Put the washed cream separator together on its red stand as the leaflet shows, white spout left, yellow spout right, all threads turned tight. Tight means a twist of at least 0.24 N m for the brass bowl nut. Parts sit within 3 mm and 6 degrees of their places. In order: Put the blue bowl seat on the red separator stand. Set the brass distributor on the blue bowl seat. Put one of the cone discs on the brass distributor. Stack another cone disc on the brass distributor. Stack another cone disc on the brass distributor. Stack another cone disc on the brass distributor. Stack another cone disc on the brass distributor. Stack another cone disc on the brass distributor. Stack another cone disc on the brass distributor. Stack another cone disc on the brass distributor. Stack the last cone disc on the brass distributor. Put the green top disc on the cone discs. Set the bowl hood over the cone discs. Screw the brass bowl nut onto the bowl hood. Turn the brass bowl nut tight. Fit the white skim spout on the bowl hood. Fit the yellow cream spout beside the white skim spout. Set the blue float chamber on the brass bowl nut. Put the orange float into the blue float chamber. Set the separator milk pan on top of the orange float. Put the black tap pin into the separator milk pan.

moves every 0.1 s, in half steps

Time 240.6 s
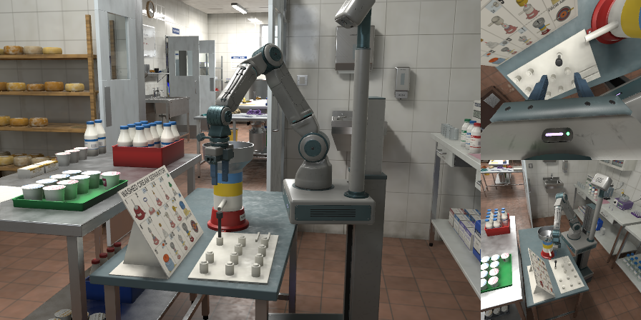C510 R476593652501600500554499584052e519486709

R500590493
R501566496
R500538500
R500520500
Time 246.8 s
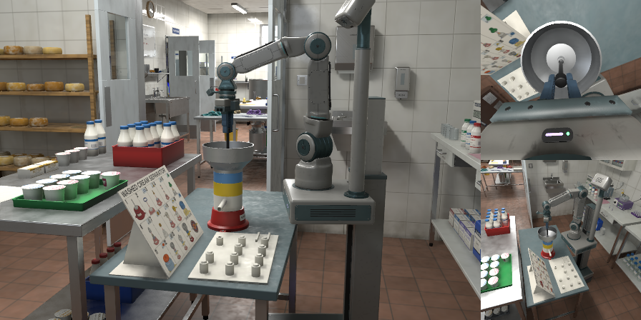C510 R483555712500600499553501585022e566473696

hold
R500510500
R501520498
R503526499501500498500
R500524500
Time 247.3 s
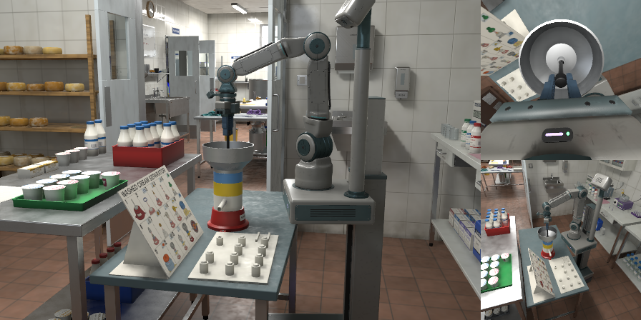C510 R483558712501600499553501585022e566473697

R500530500
R500534500
R500528500
R500518500
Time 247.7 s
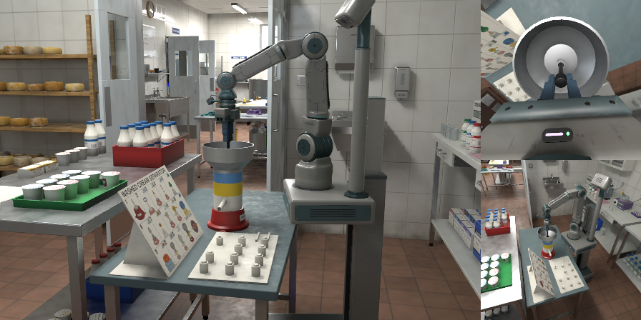C510 R483565711501600499553500585022e564473699

hold
hold
hold
R500500500500500500524
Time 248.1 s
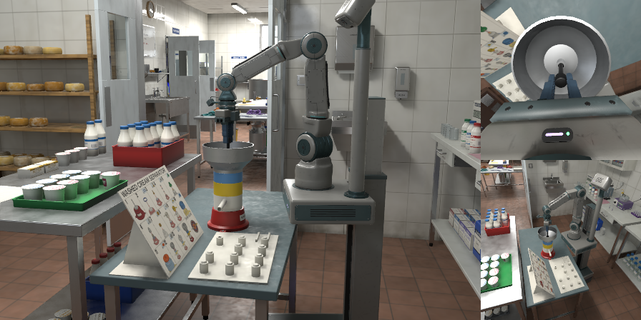C510 R483565711501600499553500585022e563473700

hold
hold
hold
hold
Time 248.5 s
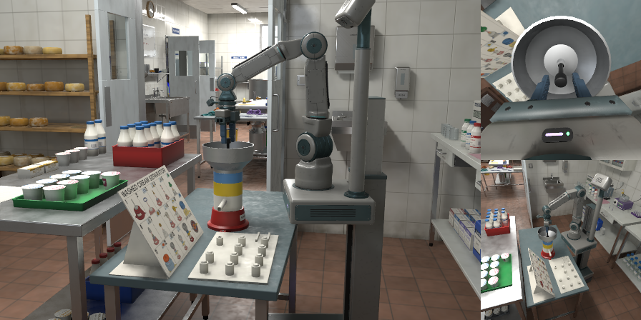C510 R483566711501600499553500585046e563473700

hold
hold
hold
R500480500500500500540
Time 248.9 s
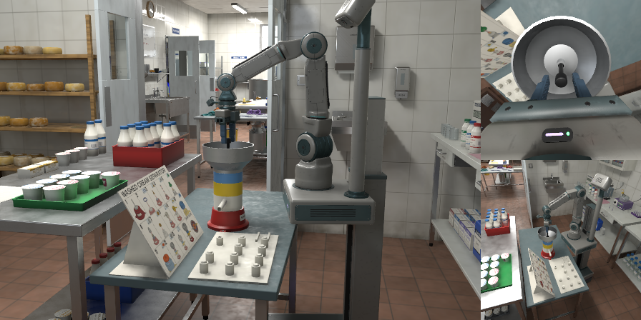C510 R483565711501600499553500585046e563473700

R502458501500500500540
R504430501500500500540
R510418499500500500528
R525414498e541508445
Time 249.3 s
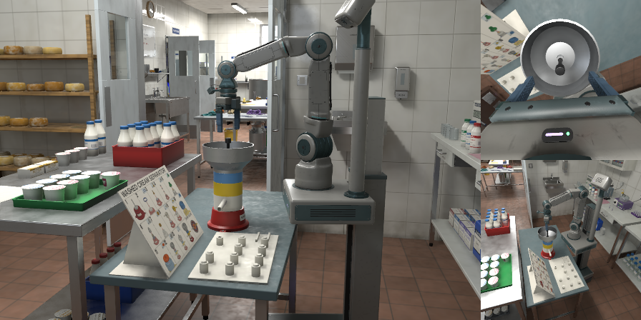C510 R484554712501600499553500585110e567473695

R543422497
R553442496
R549464499
R535484501
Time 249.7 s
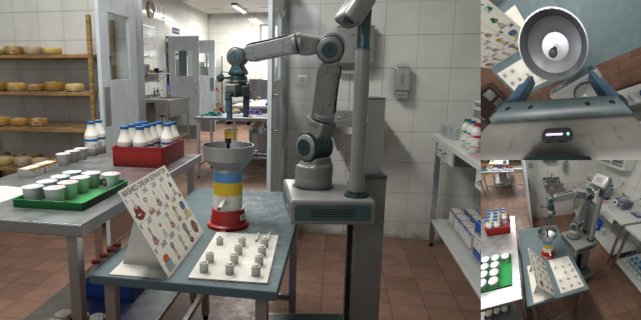C510 R494541711500600499553500585110e576476683

R520492499
R507498500
hold
hold
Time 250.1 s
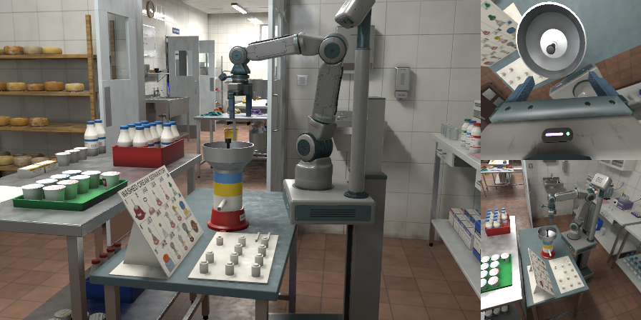C510 R495540711501600499553500585110e578476682

hold
hold
hold
hold
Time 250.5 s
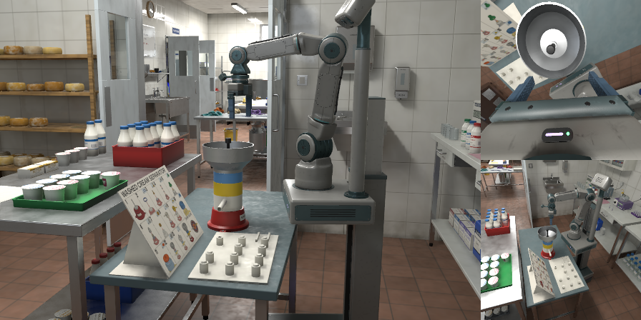C510 R495540711501600499553500585110e578476682

hold
hold
hold
hold
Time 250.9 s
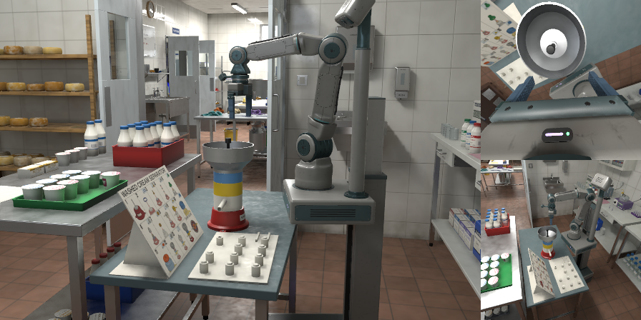C510 R495540711501600499553500585110e578476682

done
